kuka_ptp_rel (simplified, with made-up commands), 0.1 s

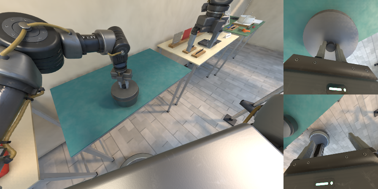R joints -26 147 26 92 -72 48 127, 493 -430 348, 0 0 -100, 0 -100 0, 110. L joints 108 -12 -115 66 -70 28 -36, 562 -38 124, 0 0 -100, -41 -91 0, 29. Torso joints 688. Base. Camera 123 -22 559, 61 -18 -77, -29 -96 0

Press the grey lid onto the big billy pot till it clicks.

R: PTP_REL {A1 -0.10, A2 0.05, A3 -0.02, A4 -0.12, A5 0.02, A6 0.03, A7 -0.06}
L: PTP_REL {A1 -0.25, A2 -0.07, A3 -0.14, A4 -0.17, A5 0.12, A6 -0.10, A7 -0.07}
L: GRIP(0.0)
